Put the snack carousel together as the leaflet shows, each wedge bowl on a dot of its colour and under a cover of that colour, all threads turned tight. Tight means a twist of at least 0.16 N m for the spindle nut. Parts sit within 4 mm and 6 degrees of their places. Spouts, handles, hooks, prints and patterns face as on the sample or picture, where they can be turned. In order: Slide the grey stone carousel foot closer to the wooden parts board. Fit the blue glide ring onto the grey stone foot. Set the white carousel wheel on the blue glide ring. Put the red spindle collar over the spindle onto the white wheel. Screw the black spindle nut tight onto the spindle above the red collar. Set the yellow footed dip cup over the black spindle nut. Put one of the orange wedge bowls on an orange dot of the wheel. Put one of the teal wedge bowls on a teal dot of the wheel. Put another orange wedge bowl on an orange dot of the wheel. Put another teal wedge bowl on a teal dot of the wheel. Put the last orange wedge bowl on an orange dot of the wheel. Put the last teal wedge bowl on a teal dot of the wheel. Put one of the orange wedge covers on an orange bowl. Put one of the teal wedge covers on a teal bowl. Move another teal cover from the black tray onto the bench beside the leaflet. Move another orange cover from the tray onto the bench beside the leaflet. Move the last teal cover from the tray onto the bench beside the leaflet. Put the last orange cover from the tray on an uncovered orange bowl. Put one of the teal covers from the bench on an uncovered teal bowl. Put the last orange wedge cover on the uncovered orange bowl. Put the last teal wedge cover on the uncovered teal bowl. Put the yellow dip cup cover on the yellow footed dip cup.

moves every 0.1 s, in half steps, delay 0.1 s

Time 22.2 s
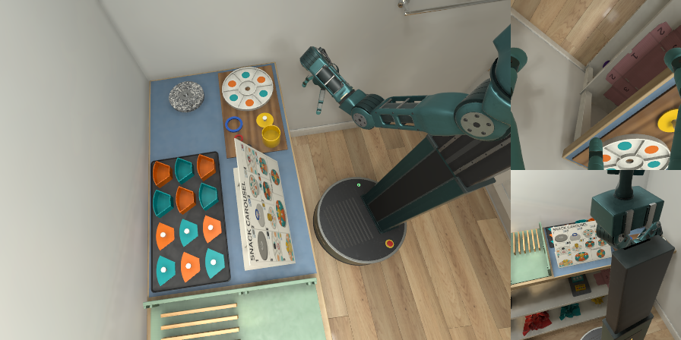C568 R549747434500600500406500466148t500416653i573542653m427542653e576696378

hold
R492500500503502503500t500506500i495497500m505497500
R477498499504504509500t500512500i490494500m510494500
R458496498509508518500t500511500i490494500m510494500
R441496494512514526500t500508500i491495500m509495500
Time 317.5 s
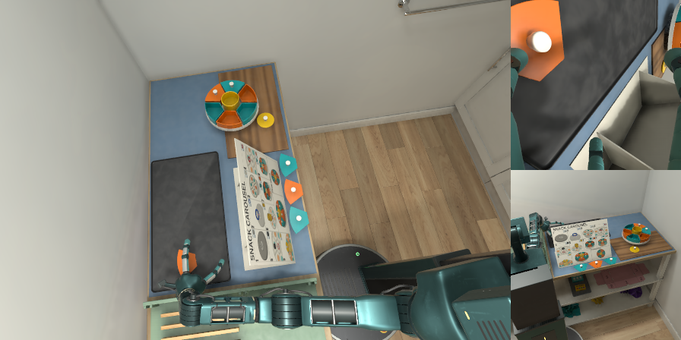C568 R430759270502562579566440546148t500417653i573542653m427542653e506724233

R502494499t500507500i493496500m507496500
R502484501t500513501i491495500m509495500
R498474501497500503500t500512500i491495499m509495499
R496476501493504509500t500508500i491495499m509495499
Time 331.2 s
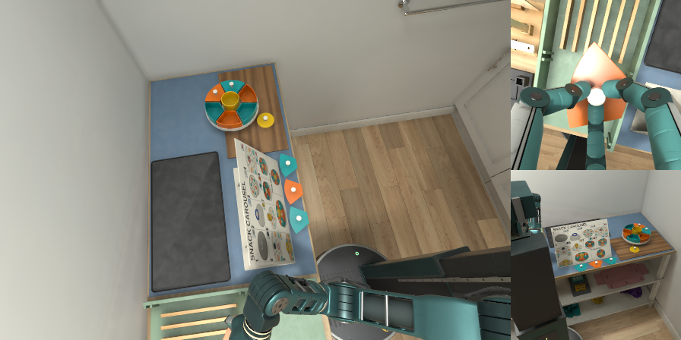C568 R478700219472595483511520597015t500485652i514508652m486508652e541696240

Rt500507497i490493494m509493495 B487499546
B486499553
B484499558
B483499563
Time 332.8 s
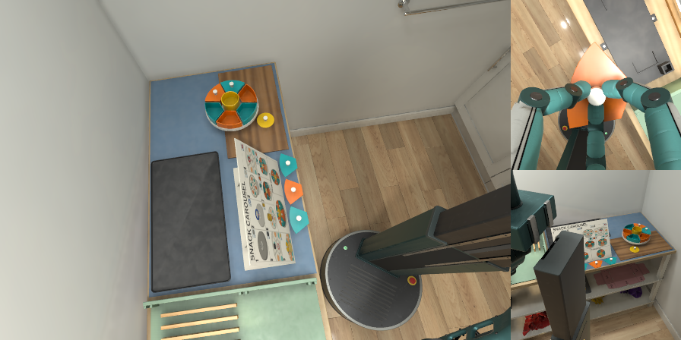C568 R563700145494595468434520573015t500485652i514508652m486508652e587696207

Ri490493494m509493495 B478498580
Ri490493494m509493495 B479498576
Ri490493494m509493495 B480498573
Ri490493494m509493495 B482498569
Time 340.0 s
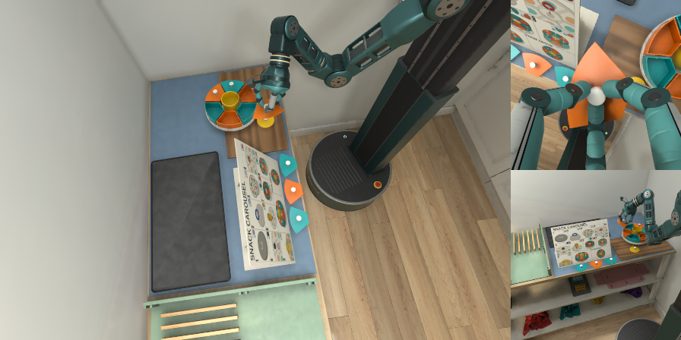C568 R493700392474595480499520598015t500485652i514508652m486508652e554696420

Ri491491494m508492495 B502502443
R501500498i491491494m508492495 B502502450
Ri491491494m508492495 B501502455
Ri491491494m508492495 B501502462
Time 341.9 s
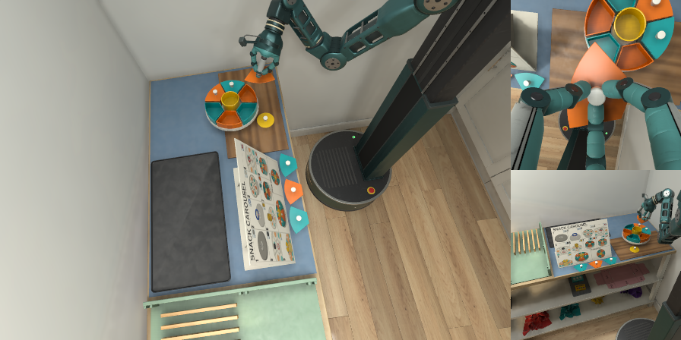C568 R488700426470595487523520595015t500485652i514508652m486508652e554696439

Ri492491495m508492495 B507500500
Ri492491495m508492495 B520500499
Ri492491495m508492495 B536500497
Ri492491495m508492495 B549499491
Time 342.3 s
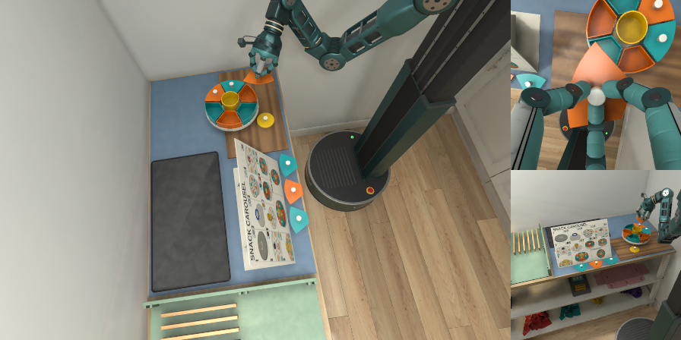C568 R486699424470594487522520595015t500485652i514508652m486508652e551696437

Ri492491495m508492495 B557499490
Ri492491495m508492495 B560498491
Ri492491495m508492495 B558498493
Ri492491495m508492495 B550498494
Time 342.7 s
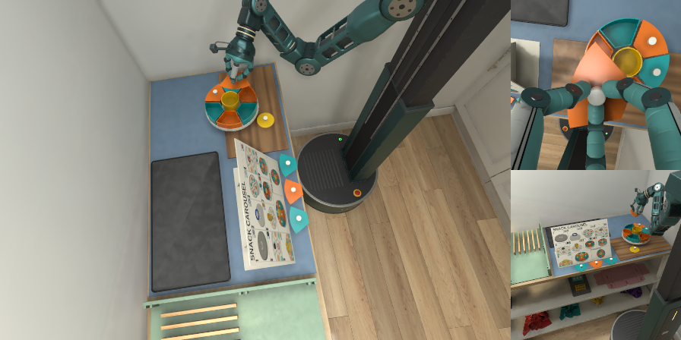C568 R462700420470595487523520595015t500485652i514508652m486508652e529696434

Ri492491495m508492495 B538498497
Ri492491495m508492495 B522498498
Ri492491495m507492495
Ri492491495m507492495
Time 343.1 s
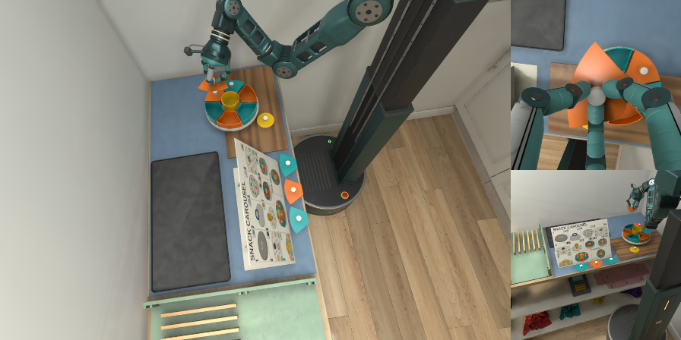C568 R445701419470595488524520595015t500485652i514508652m486508652e512696432

Ri492491495m507492495
Ri492491495m507492495
Ri492491495m507492496
Ri492491495m507493496
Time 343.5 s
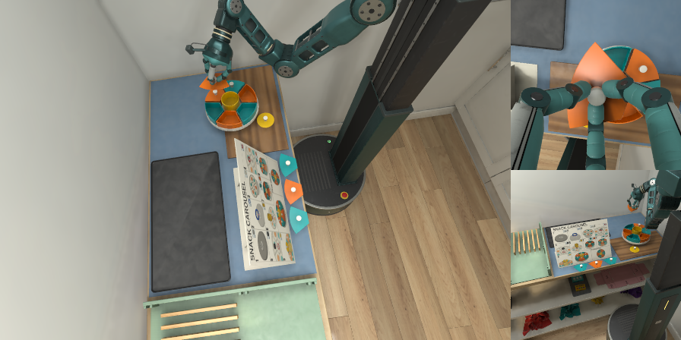C568 R447699420470594487524520595015t500485652i514508652m486508651e512696432

Ri492491495m507493496
Rt500508496i492491495m508492495
Ri492491495m508492495
Ri492491495m508492495
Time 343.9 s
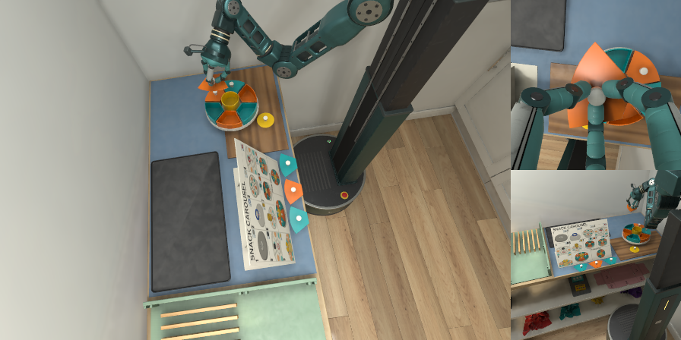C568 R446700419470595487524520595015t500485652i514508652m486508651e512696432

Ri492491495m508492495 B500500500
R498514498i492491495m508492495
R503530497i492491495m508493495
R510558492498500502500i492491495m508493495
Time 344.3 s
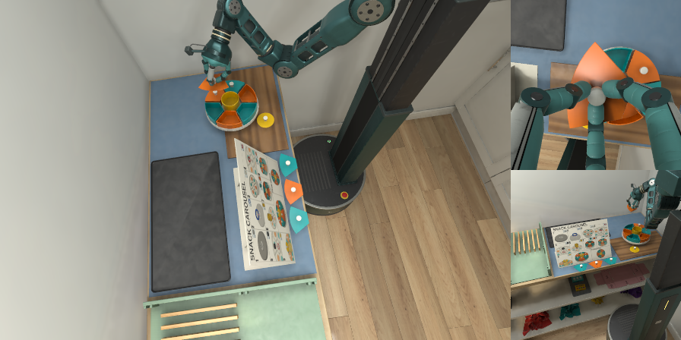C568 R446701419470595487524520595015t500485652i514508652m486508651e513697432

R515584489496502501500i492491495m507493496
R517602487494502501500i492491495m507493496
R515608487495502503500i492491495m507493496
R513610486495502503500i492491495m508493496
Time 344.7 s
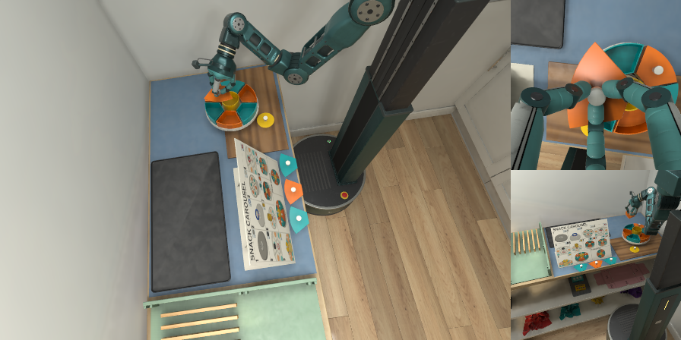C568 R449717417469594485524523594015t500485652i514508652m486508651e523704429

R513608486496500501500i492491495m508493496
R513598488496500501500i492491495m508493495
R514584493496500501500i492491495m508492495
R509560498i492491495m508493495
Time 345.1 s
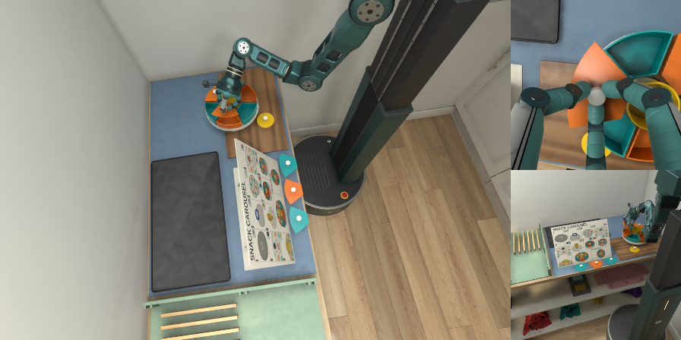C568 R451739414468593482525526593015t500485652i514508652m486508652e535709426

R505538503i492491495m507493495
R502518502i492491495m507493495
R502508500500502500500i492491495m507493496
Ri492491495m507493496
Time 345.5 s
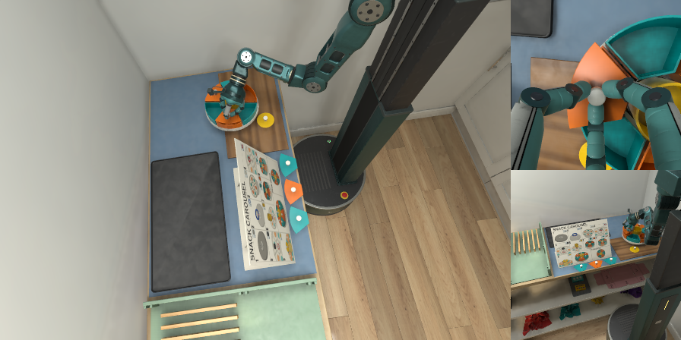C568 R453749414468593481525527593015t500485652i514508652m486508651e538710425

Ri492491495m507493496
Ri492491495m508493496
Ri492491495m508493496
R500502502i492491495m508493496
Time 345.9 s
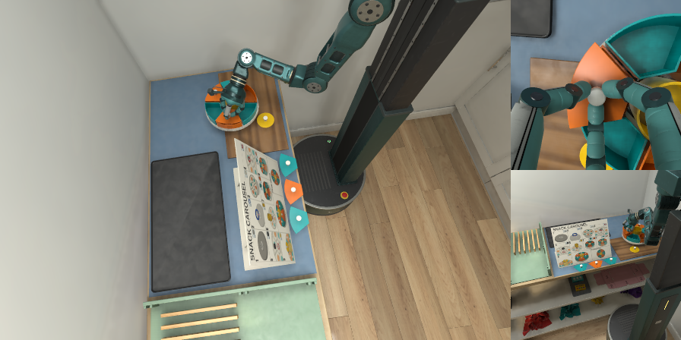C568 R453749414468593481525527593015t500485652i514508652m486508651e539710425

R499508504496500501500i492491495m508493495
R499512506493500503500i492491495m508493495
R499512504493502503500i492491495m508493495
R499510506496502501500i492491495m507493496
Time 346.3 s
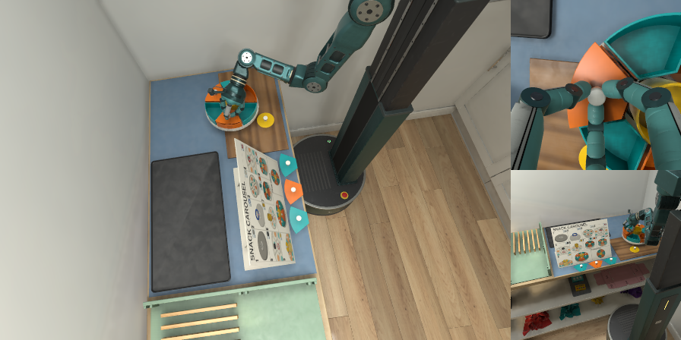C568 R452750415467592479525530592015t500485652i514508652m486508651e539710425

R500506508i492491495m507493496
R500504508i492491495m507493496
R499504504504500501500i492491495m507493496
R500504498508500500500i492491495m507493496
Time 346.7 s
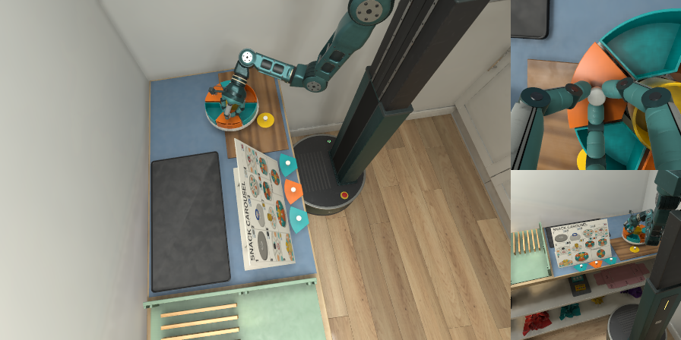C568 R452752416466591478526532591015t500485652i514508652m486508651e539710426

R501506494513500499500i492491495m507493496
R499506494513500499500i492491495m507493496
R498504498508500500500i492491495m507493496
Ri492491495m507493496
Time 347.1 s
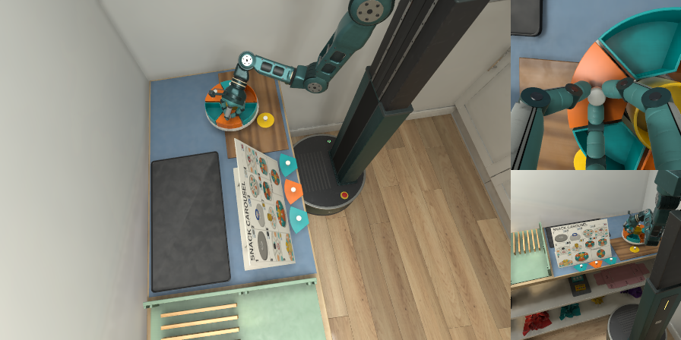C568 R452753416467593484526525593015t500485652i514508652m486508651e540710425

Ri492491495m507493496
Ri492491495m507493496
Rt500505498i495495498m505496498
Rt500501500i499499500m501499500
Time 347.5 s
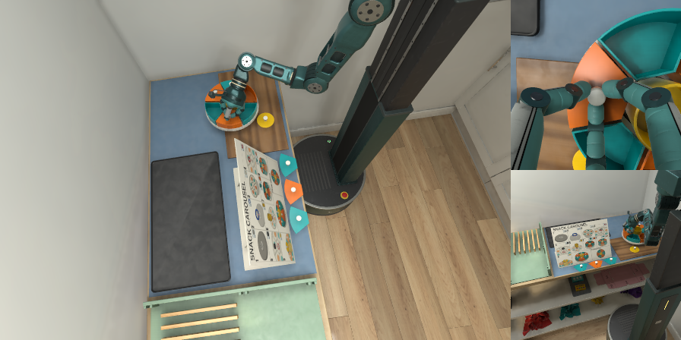C568 R452753416467593486526524594015t500485652i514508652m486508651e540710425

R500502498t500499500i501500500m499500500
Rt500499500m499501500
R500502500t500498499i502501499m498501499
R500498500t500498499m497502500
R504492501t500497500i503502500m496503501
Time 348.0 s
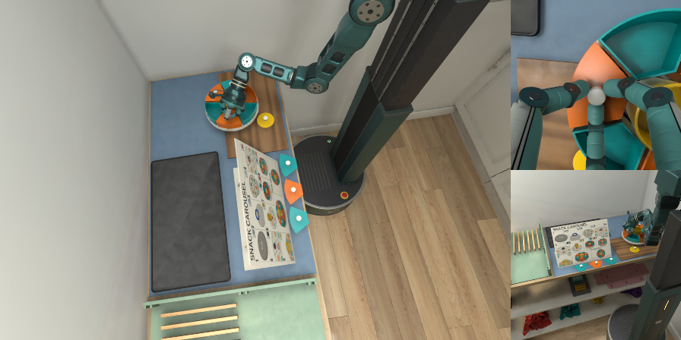C568 R452753415467593486526524594018t500483652i516509652m486508651e540710425

R508482502i502501500m496502501
R521470498502498500500t500497500
R542458486504494499500i501500500
R564460471507492495500t500496500i502501500m498501500
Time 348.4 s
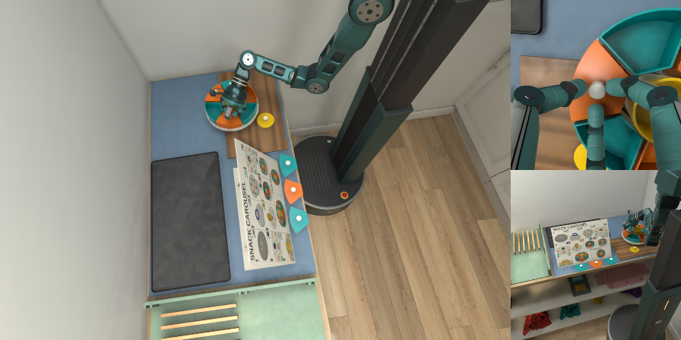C568 R454750416467593486525523594025t500480652i518511652m481511652e541711424

R579476456511490494500i502501501
R586496443514486493500
R585508436514484491500
R582516434514484491500
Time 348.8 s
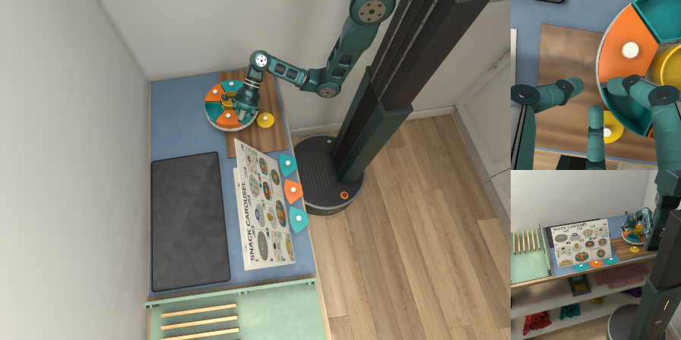C568 R470745407471595491519515597031t500476652i520512652m480512652e552713421

R579522435512486490500
R579524435512486490500
R580524433512484490500
R578524431512484490500
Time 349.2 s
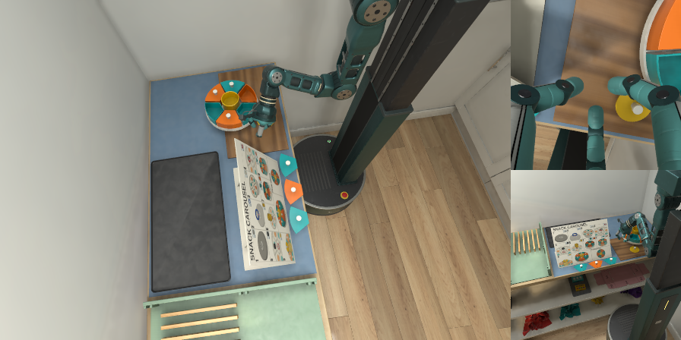C568 R487749394478598498509504600031t500476652i521512653m480512652e564713419

R574526430512484490500
R572530430511484488500
R569534427511484488500
R562536431511486488500
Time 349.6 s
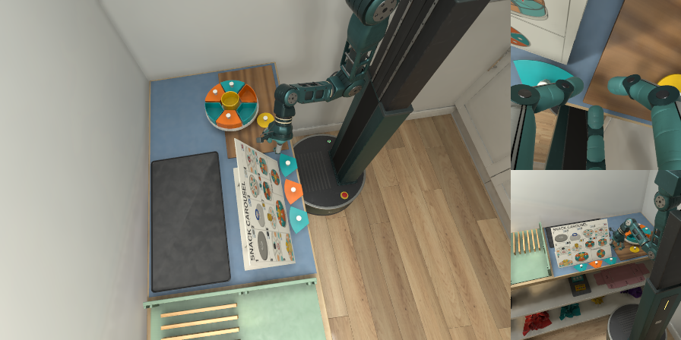C568 R503754379485599505497494600031t500476652i521512653m480512652e568713422

R551538445508488491500
R535536460506490493500
R519530479
R508522491
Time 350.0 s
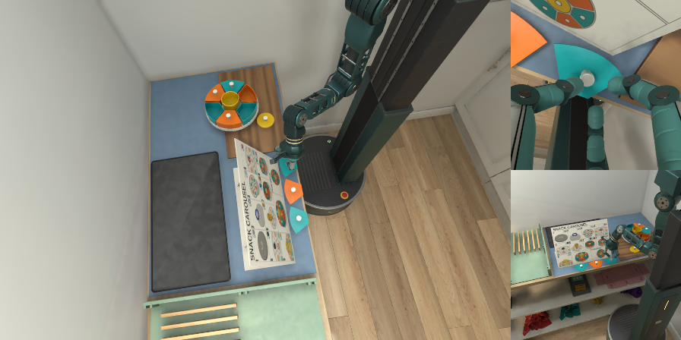C568 R514762368490599511488487598031t500476652i521512653m480512652e566713422

hold
hold
hold
R498508502
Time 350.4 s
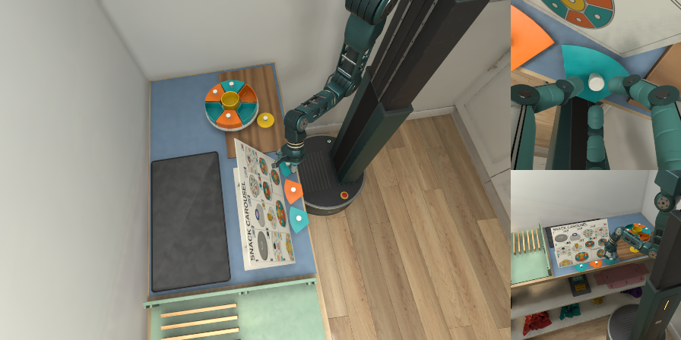C568 R515765367491599511487487598031t500476652i521512653m480512652e566713422

R495518503500498498500
R495526503
R496526501t500502501i497498500m501499501
R498522502498500500500t500504501i495497500m503498501
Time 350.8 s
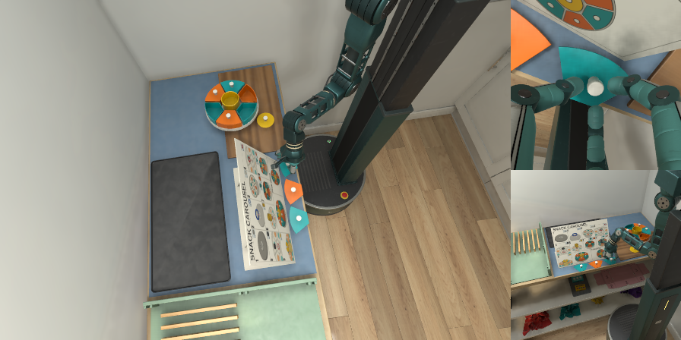C568 R514768367492599511486487598031t500476652i521512653m480512652e566713422

R498516502t500505500m504498500
Rt500506500i495497500m505497500
Rt500506500i495497500m505497500
Rt500506500i495497500m505497500
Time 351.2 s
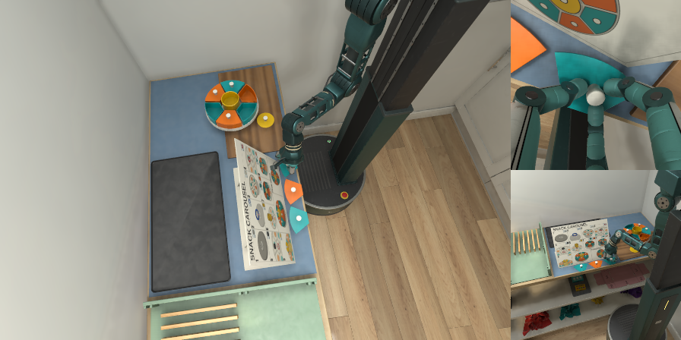C568 R514772367492599511486488598021t500481653i516509653m483510653e566713422

Rt500502499i498499499m502499499
Rt500505497i494497496m506497496
Rt500508495i490494494m510494494
R500502500t500510495i488493493m512493493
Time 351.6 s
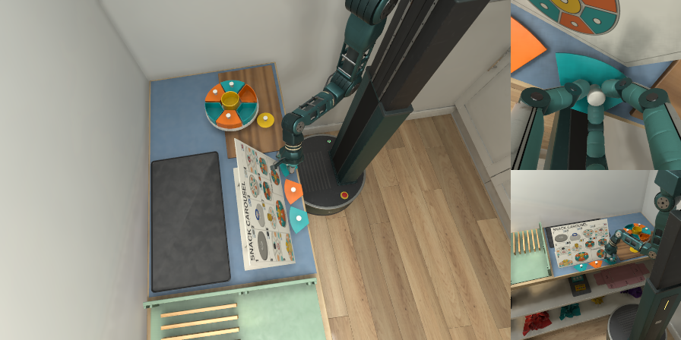C568 R514772367492599511486488598016t500484653i514508653m485509653e566713422

Rt500509496m511494494
R500498500
R500482502i489494494
R497464505
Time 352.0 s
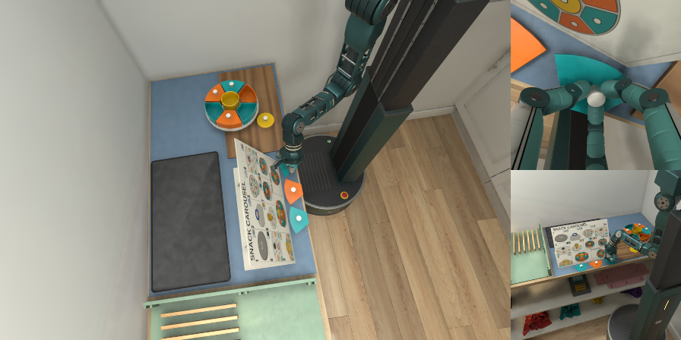C568 R514772367492599511486488598015t500485652i513508652m486508652e566713422

R488438520500500502500
R478420536499498506500
R464418554500498508500
R453428568500496508500
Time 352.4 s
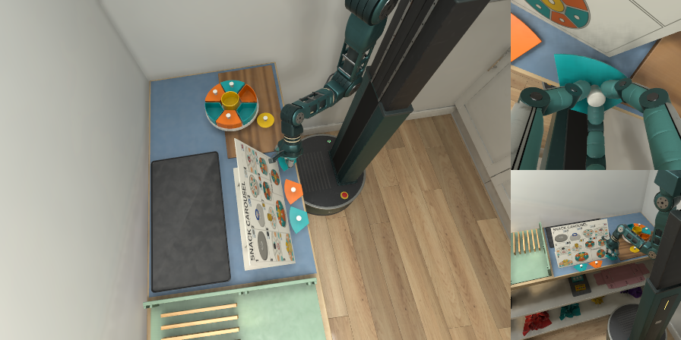C568 R512760371490599510486489598015t500485652i513508652m486508652e566713422

R437442573500496510500
R427454572500496510500
R414464566502496511500
R406472558502496511500
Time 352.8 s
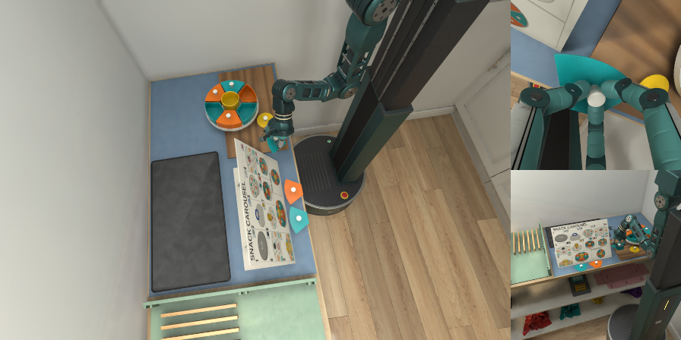C568 R500747386483598508484489598015t500485652i513508652m486508652e564713420

R401480551500498510500
R398484546500498510500
R397486543500498508500
R395486541500496508500
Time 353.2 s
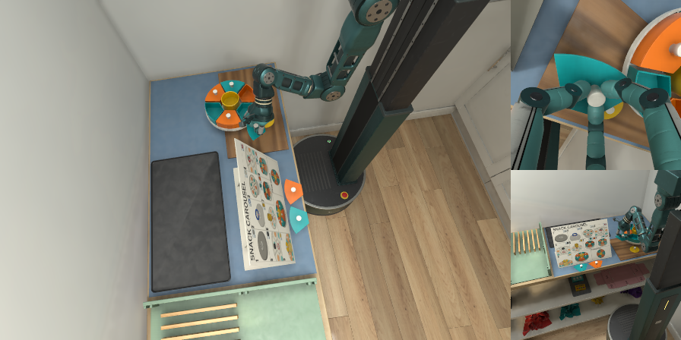C568 R479742397475597508483488598015t500485652i513508652m486508652e549713417

R395486541501496506500
R395488541501494504500
R397490543502492500500
R400496548502490498500
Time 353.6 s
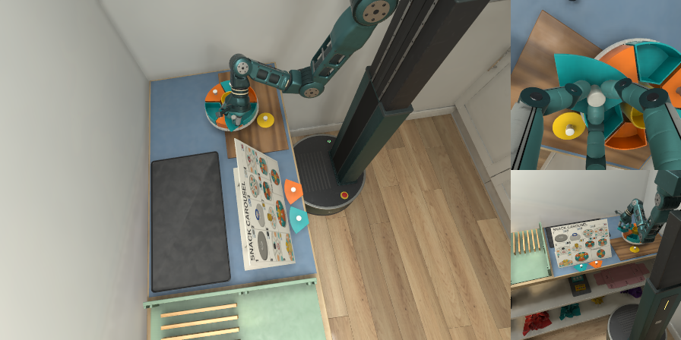C568 R457740405472596507480487597015t500485652i513508652m486508652e531707419

R406508558503484495500
R417522564504480489500
R443532564505478485500
R470538555505478487500
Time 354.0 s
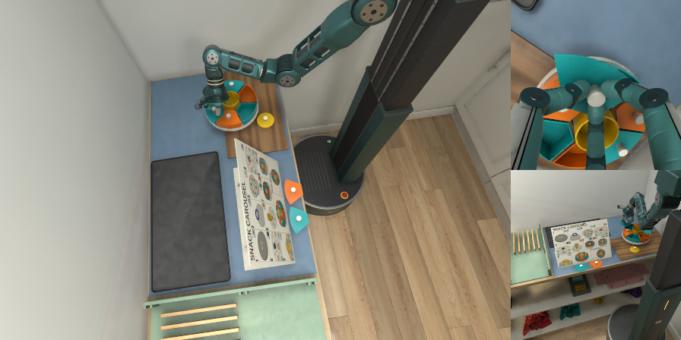C568 R437741417475597506469486594015t500485652i513508652m486508652e510696424

R490536537502484490500
R503526517501492494500
R505512505
hold
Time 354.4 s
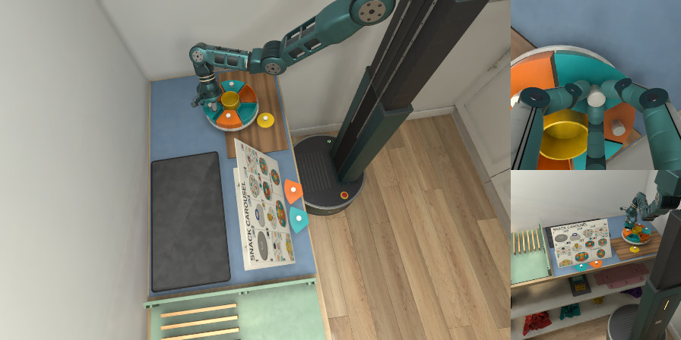C568 R433748426482598505457488589015t500485652i513508652m486508652e501687428

hold
R502508500500500502500
R504514501
R505516503499500504500
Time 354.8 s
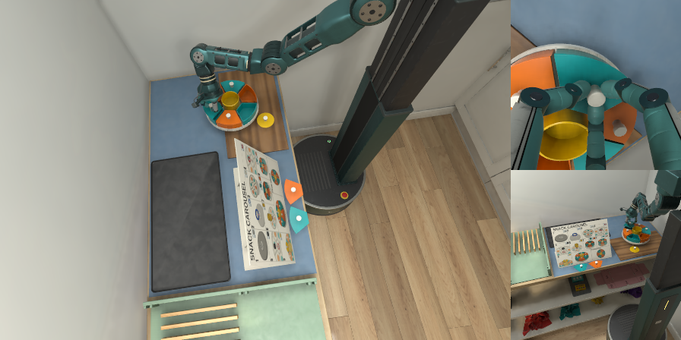C568 R434749426482598505457487589015t500485652i513508652m486508652e502688428

R505512503
R507506504
R507502504
R506504501503500497500
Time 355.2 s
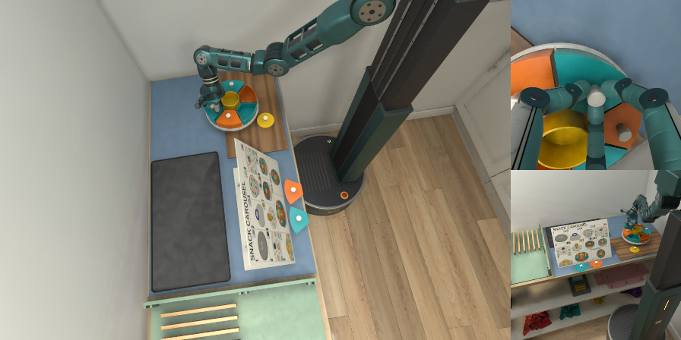C568 R435752426480598505457487589015t500485652i513508652m486508652e504690429

R500506500503500495500
R495506497504500491500
R495506497506500489500
R497504497504500491500
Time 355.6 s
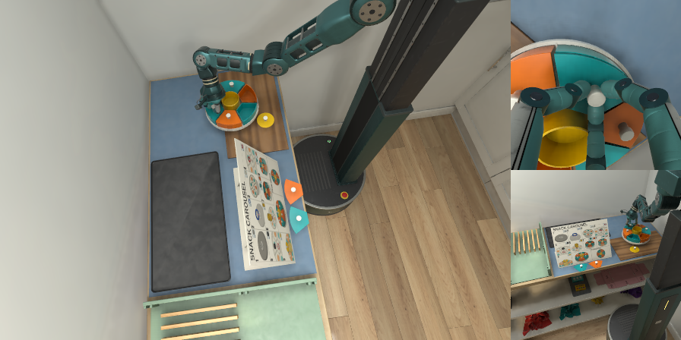C568 R435753427484598507457487589015t500485652i513508652m486508652e502688428

hold
R500500500500500500500
hold
hold
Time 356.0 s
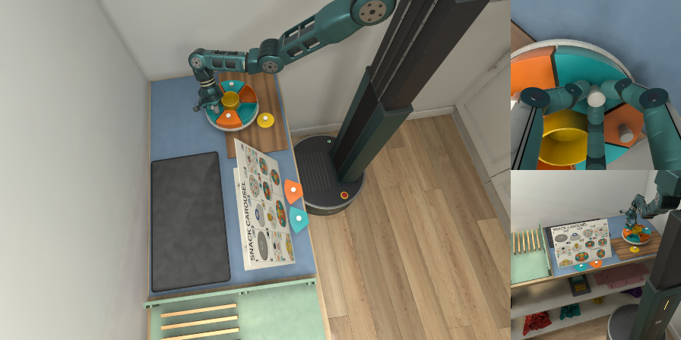C568 R435753426488599509456487589015t500485652i513508652m486508652e499685428

R500502500t500506497i491496496m508496496
Rt500502499i497498499m503499499
Rt500499500i501500500m499500500
Rt500499500i501501500
R500500500t500498500i502501500m499501500
R500496500t500497500i502501500m498501500
R503484497500500502500t500495500i504502500m496502500
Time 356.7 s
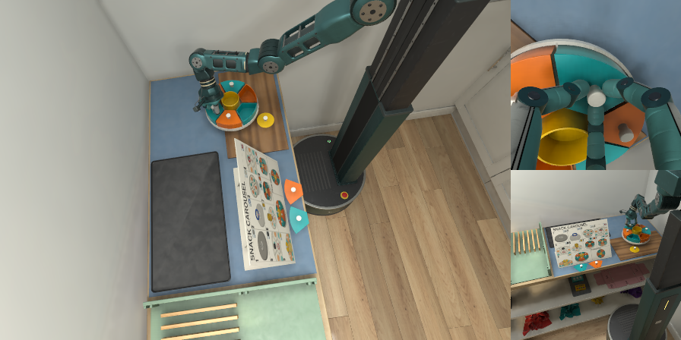C568 R435753426488599509456486589019t500482652i515509653m484509652e499685428

R508474490501500504500t500496500
R520470476499504512500m498501500
R529468459499506522500
R549472445498504528500
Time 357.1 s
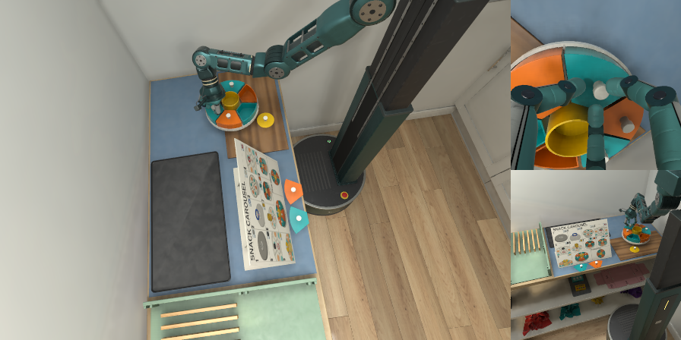C568 R437748423482598509459484590027t500478652i519511653m481511652e504690426

R569478437498500530500t500499500i501501500m499500500
R586482432498494528500t500498500i502501500m499501500
R591486436499490522500
R593490438499486516500
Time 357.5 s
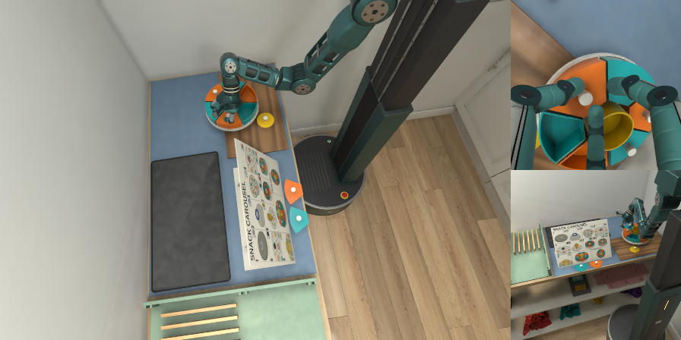C568 R451743410462592508461477589030t500477652i520511653m480512652e526705420

R592494442499484512500
R592498442500482508500
R593500440503482505500
R591502438504480501500
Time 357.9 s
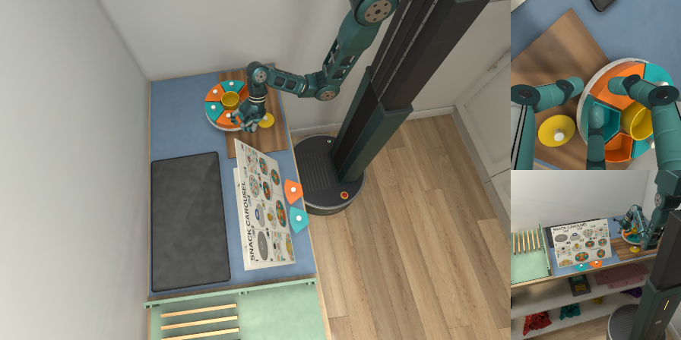C568 R470742397453588503453473584031t500476652i521512653m480512652e547712418

R589502435505480497500
R588506435505480495500
R584510432504478493500
R579514427503476488500
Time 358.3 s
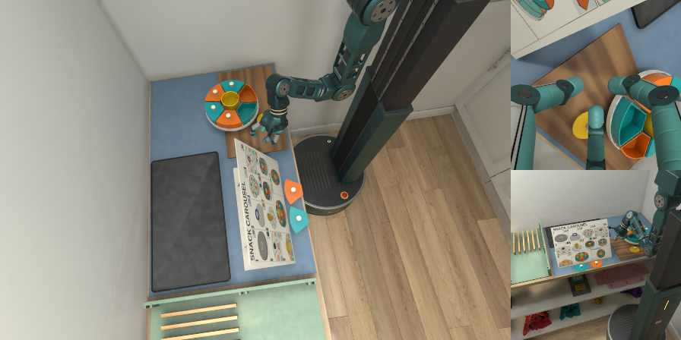C568 R489743384455589500441470575031t500476652i521512653m480512652e560713418

R574518424503476484500
R564526420504474482500
R557532414502472480500
R549534414499472475500
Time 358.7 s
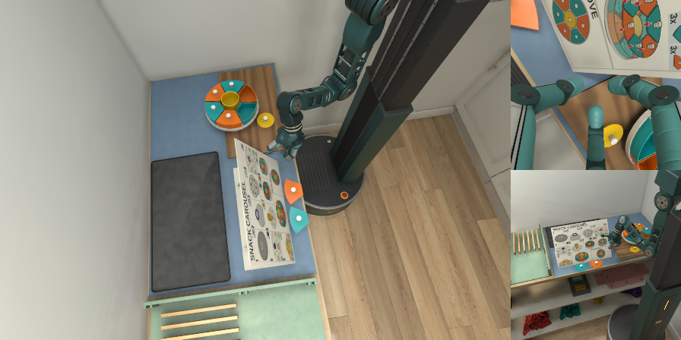C568 R505747367464593495426475562031t500476652i521512653m480512652e561713418

R542536417500472473500
R535538422498472473500
R532540425498472473500
R528542434497474477500
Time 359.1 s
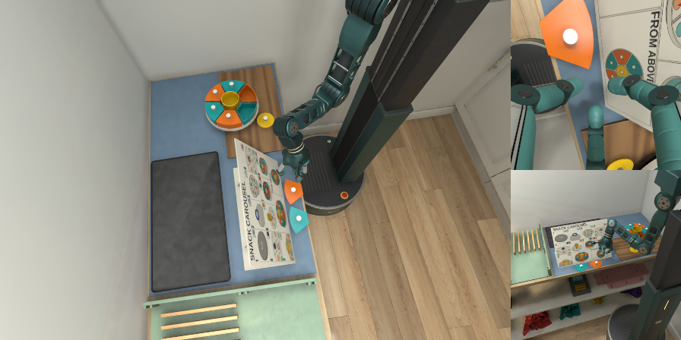C568 R514755350483598490412490546031t500476652i521512653m480512652e554713411

R524542446496478481500
R516536465495484485500
R508528481
R501516494498498498500
